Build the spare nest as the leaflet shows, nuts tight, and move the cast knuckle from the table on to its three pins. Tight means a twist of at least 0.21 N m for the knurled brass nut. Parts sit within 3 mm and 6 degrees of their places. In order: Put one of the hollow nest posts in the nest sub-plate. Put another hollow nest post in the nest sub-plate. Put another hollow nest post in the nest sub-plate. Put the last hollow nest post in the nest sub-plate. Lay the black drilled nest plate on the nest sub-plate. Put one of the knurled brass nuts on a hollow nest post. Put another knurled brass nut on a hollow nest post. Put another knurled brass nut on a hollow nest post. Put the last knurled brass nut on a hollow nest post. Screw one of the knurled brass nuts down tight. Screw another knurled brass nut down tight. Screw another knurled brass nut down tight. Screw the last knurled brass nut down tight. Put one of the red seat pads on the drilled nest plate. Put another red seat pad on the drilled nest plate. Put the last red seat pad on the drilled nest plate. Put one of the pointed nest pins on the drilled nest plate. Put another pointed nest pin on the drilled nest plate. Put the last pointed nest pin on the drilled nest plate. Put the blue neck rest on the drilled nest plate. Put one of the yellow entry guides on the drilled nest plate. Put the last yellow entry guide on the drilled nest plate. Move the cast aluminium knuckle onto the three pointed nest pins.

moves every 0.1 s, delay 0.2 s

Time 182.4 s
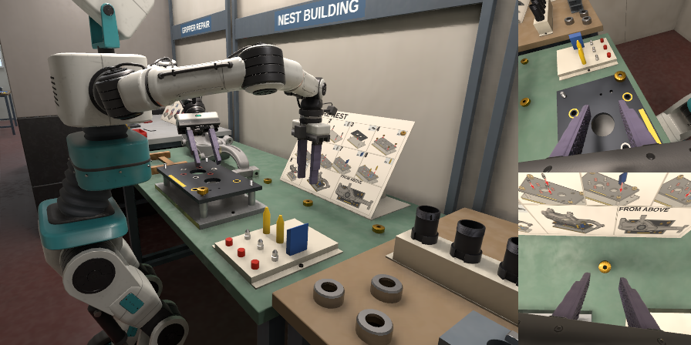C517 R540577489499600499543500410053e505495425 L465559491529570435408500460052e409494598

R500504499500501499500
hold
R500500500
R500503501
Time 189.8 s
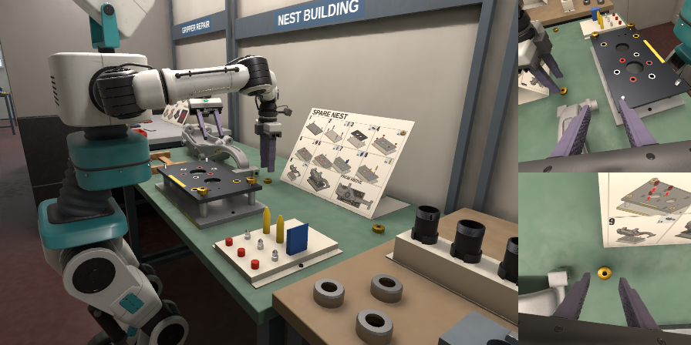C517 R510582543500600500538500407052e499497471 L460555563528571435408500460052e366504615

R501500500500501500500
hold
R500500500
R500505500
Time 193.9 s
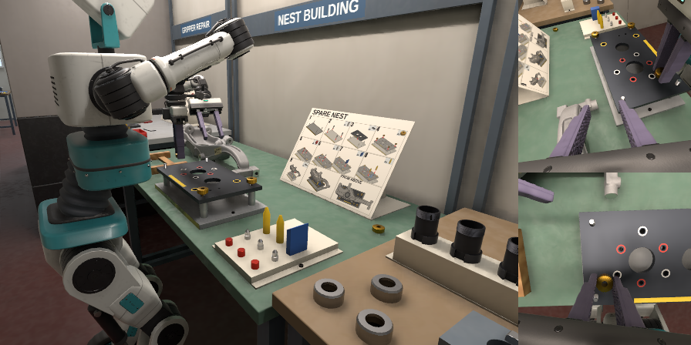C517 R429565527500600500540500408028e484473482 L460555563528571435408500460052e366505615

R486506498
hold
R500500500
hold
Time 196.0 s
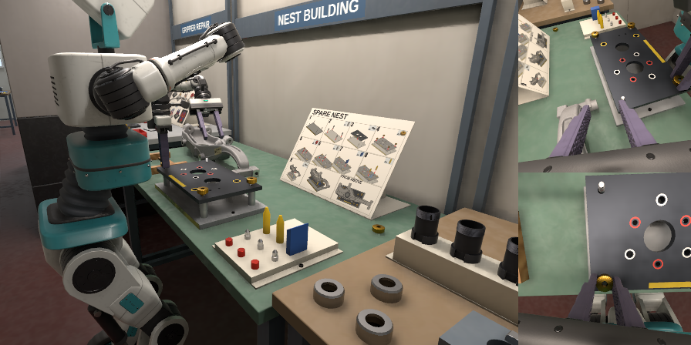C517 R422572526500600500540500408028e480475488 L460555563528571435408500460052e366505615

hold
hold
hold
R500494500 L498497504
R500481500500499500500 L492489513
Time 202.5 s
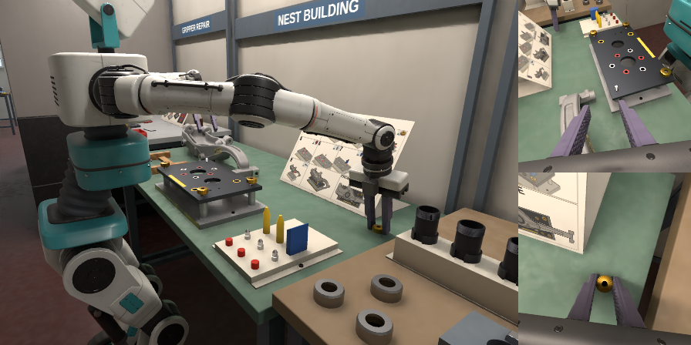C517 R581592447519597518569500427029e500506408 L453550573528571435408500460052e359504615

R498453502
R493451505
R481459516
R468472525
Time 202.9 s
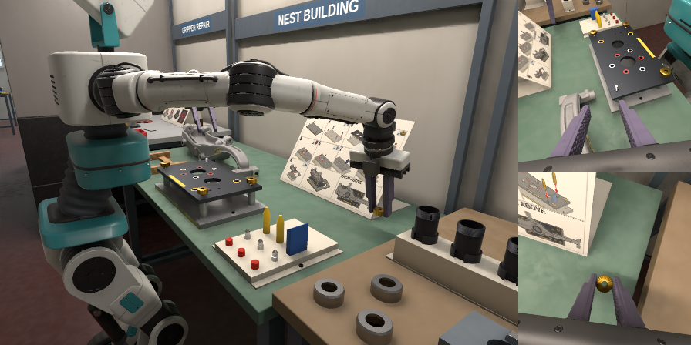C517 R579574448519596518569500427029e499499404 L453550573528571435408500460052e359504615

R461483531
R458489534e493493490
R457493535e496494495
R457496535e499494500
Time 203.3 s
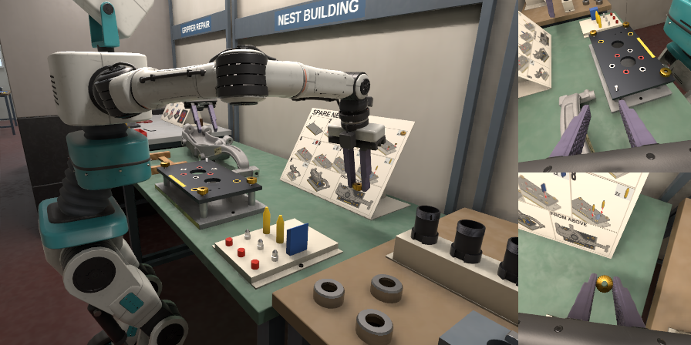C517 R563565460520596518569499427029e495495398 L453550573528571435408500460052e359504615

R456498535
R456499536
R457499535
R458500535
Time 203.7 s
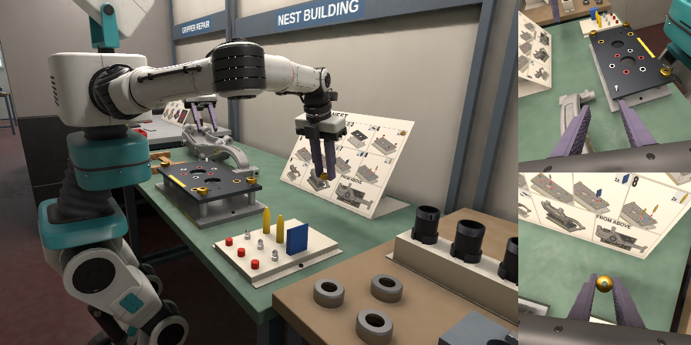C517 R544564476520596518569499427029e494493398 L453550573528571435408500460052e359504615

R457501535e507489517
R457500535e508488521
R457499534
R457500534
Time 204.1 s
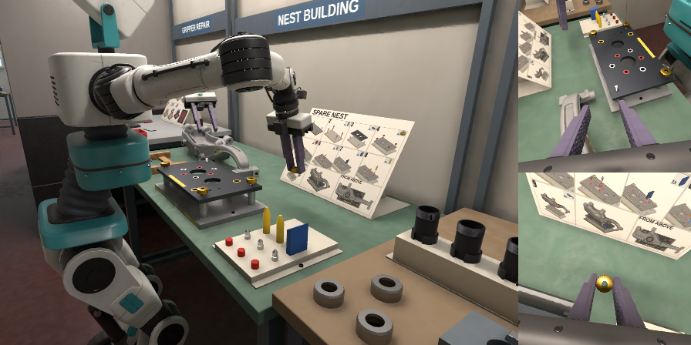C517 R526564491520596518569500427029e498489406 L453550573528571435408500460052e359504615

R458500535
R458500535e508489538
R457500534e506488540
R457500534e503488544
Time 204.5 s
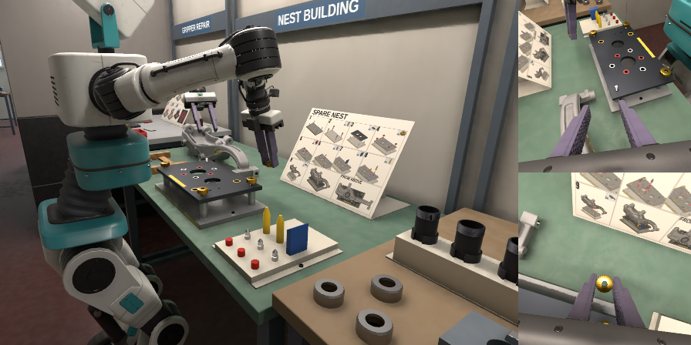C517 R505564508519597518569499427029e502484421 L453550573528571435408500460052e359504615

R457500535e501489547
R457499535e498491549
R457500534e495493550
R458500535e491494550
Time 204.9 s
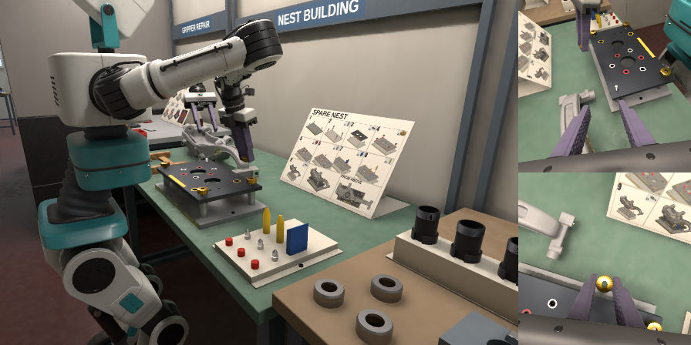C517 R488564521519597517569499427029e502479441 L453550573528571435408500460052e359504615

R458500535
R458499535
R457499534
R459501532
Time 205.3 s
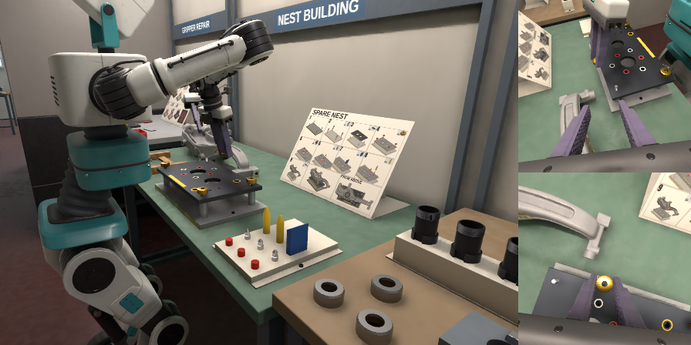C517 R469564536519597518569500427029e496477464 L453550573528571435408500460052e359504615

R468505526
R479508517
R490506508
R498502503
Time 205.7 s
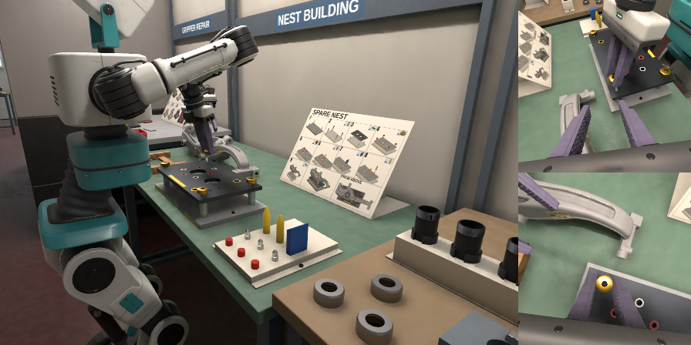C517 R455566547519597517569499427029e488479480 L453550573528571435408500460052e359504615

hold
hold
R500502499
R500504499
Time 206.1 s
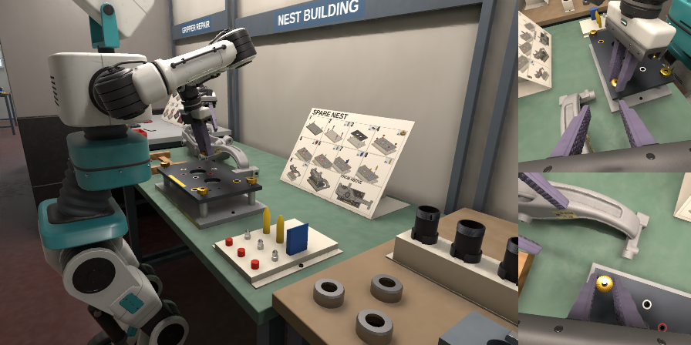C517 R455566548519597518569500427029e488479481 L453550573528571435408500460052e359504615

R500507499
R500508500
R500509500e499501502
R500511500
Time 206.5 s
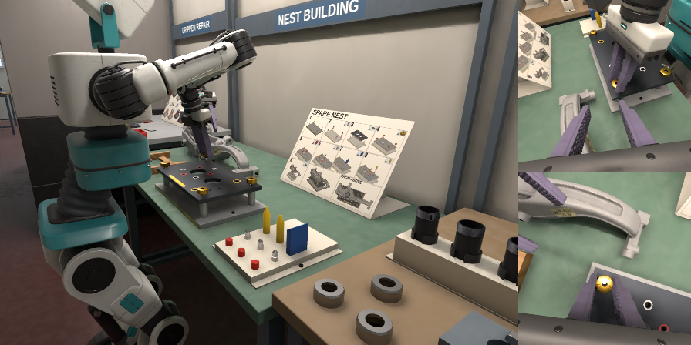C517 R454568548519596518569500427029e488480481 L453549573528571435408500460052e359504615

R501510500
hold
hold
hold
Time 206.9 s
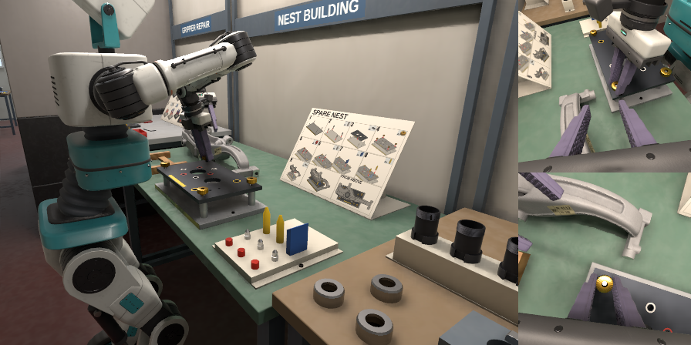C517 R455571548519596518569500427028e488481482 L453550573528571435408500460052e359504615

R500501500499500501523
hold
R499500499500500500500
hold
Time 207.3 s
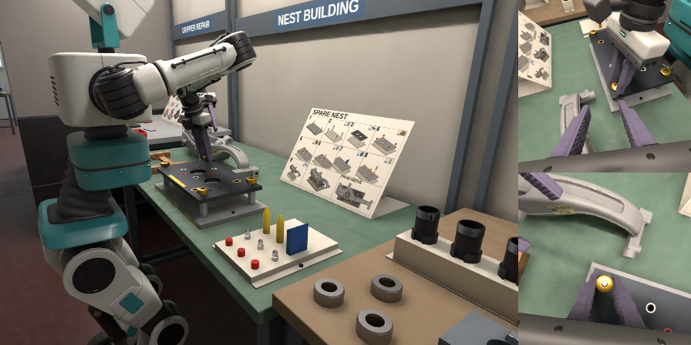C517 R455571548519597517569500427028e488481482 L453550573528571435408500460052e359504615

hold
hold
R501498500500499500460 L500500498501500500460
R503489496499497500460 L497501488503497502460
R506480489498495499460 L495502477506494505460e497489499
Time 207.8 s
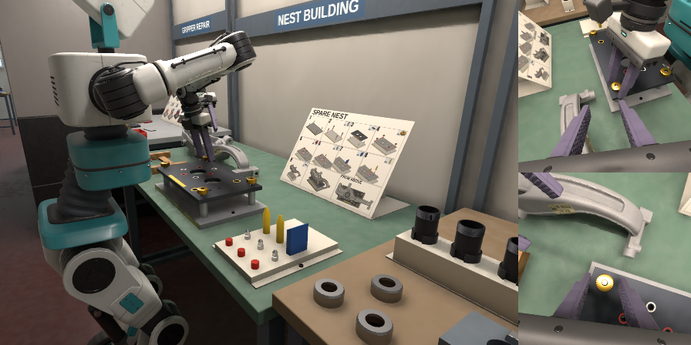C517 R454571547519597518569500428051e488481482 L453550573528571435408500460052e359504615

R516482477496488498500e512490475 L492503469509492508500
R527490466493480498465e518493465 L491503466510491509460e506486499
R532495462491477499500 L492503468511490509480
R532496461491477499500 L491505471511490510500
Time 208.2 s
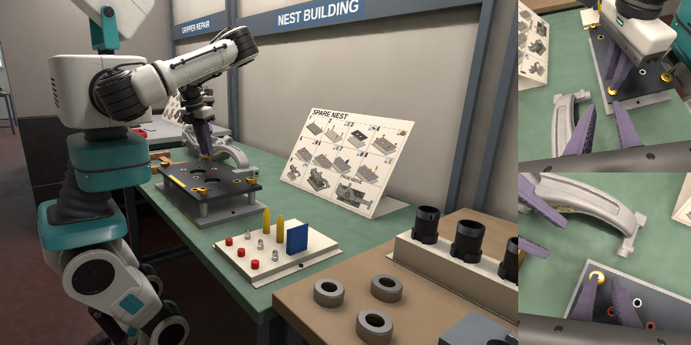C517 R460565540518597516578495438011e493477471 L450550563527580446413497451012e359498615

R532494461491476500500 L492504474511489510500
R531495461491476500500 L493505476510489510500
R531495462492475501500 L493505480510490509500
R531495462493474503500 L493506484511490509500
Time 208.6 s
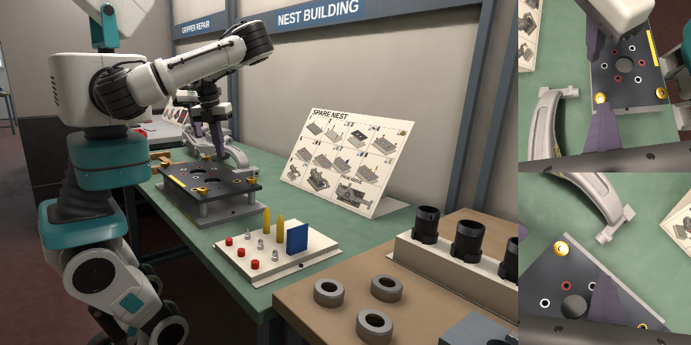C517 R474562523514599510595489471000e500479451 L447552550522591465422494437000e370491614

R531494462493472504500e504507454 L494506487511490510500
R530494462494471504500e500506457 L495506490511490510500
R530495462495473504500 L496506494511489509500
R529495464496476504500 L496506496510490509500
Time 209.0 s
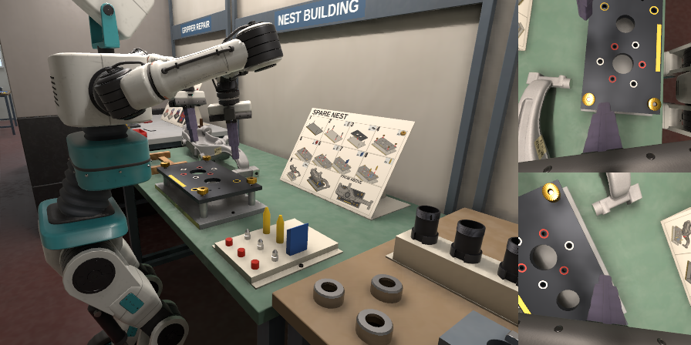C517 R487560507507600504599493512000e503482430 L444555543512598483433495426000e385481608

R525496470497481503500 L497505498509492507500
R518497478498487502500 L498504500507494505500
R510498488498493501500 L499502501503496503500
hold
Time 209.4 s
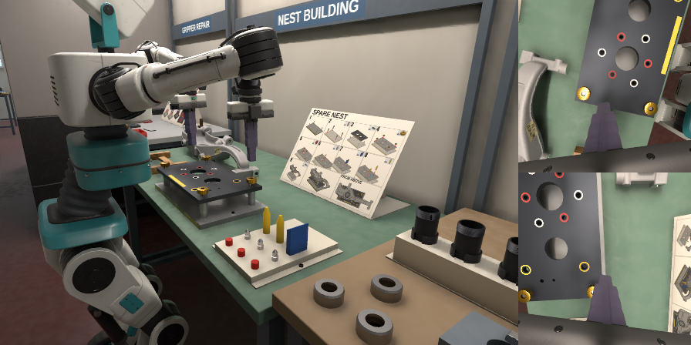C517 R499558492500600501590499543000e501487416 L443557542502600498445500417000e396476601

hold
hold
B499500500
B491500498
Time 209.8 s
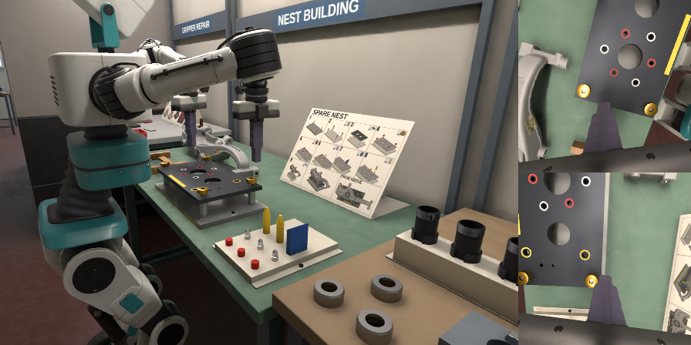C517 R500558491500600500589500546000e501487416 L442558542500600500447500415000e397476601

B477500494
B462500489
B451501487
B445501486
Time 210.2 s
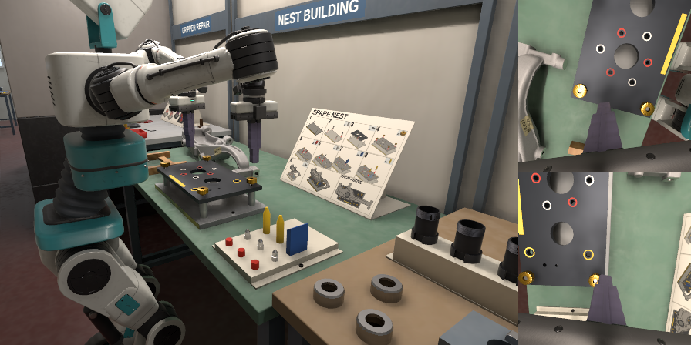C517 R496558486500600499589501545000e492487409 L438558538500600499446499416000e391476596

B447501486
B455500488
B467500491
B483500495
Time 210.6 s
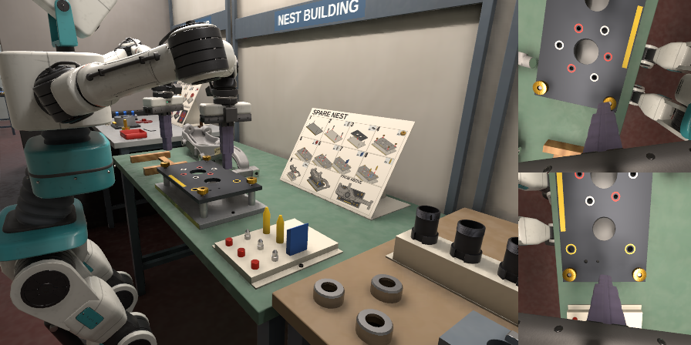C517 R476558469500600500591500541000e470487392 L420558523500600500442500418000e377476583

hold
hold
hold
hold
